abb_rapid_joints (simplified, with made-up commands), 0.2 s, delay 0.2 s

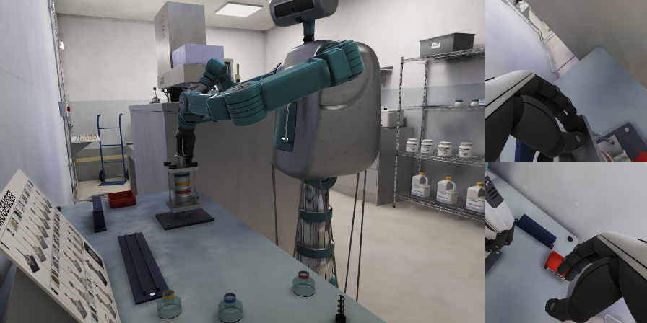R joints 68 60 -53 133 59 -92 59, 417 -231 343, 0 0 -100, 100 8 0, 38, tips 14 20 124, 24 73 125, 7 73 125. L joints 71 13 -80 86 67 -57 3, 458 -74 208, 0 0 -100, -37 93 0, 23, tips 15 -27 124, 23 -66 126, 6 -65 125. Torso joints 448. Base. Camera 490 1068 393, -20 -96 -18, -98 21 -3
T_ROB_R: MoveAbsJ [67.7,60.0,-52.5,133.4,58.8,-91.8,58.9], v10, fine, tool0;
T_ROB_R: g_MoveTo 38.0;
T_ROB_R: Set_thumb [14.5,20.1,124.2];
T_ROB_R: Set_index [23.8,73.2,125.3];
T_ROB_R: Set_middle [6.8,73.0,125.0];
T_ROB_L: MoveAbsJ [71.1,13.1,-79.5,86.4,67.4,-57.1,2.6], v10, fine, tool0;
T_ROB_L: g_MoveTo 23.1;
T_ROB_L: Set_thumb [15.2,-27.3,124.2];
T_ROB_L: Set_index [23.4,-66.2,125.6];
T_ROB_L: Set_middle [6.0,-64.5,125.1];
Set_torso [448.4];
Set_base [0.0,0.0,0.0];

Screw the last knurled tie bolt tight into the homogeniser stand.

T_ROB_R: MoveAbsJ [67.5,60.1,-52.6,133.5,58.7,-91.6,58.9], v10, fine, tool0;
T_ROB_R: Set_thumb [14.6,20.0,124.2];
T_ROB_L: MoveAbsJ [67.8,6.9,-80.8,94.9,33.3,-81.0,64.1], v200, fine, tool0;
T_ROB_L: g_MoveTo 23.9;
T_ROB_L: Set_thumb [15.4,-26.6,124.2];
T_ROB_L: Set_index [23.4,-66.2,124.6];
T_ROB_L: Set_middle [6.0,-65.0,125.1];
Set_torso [449.5];
Set_base [-0.1,0.0,0.0];
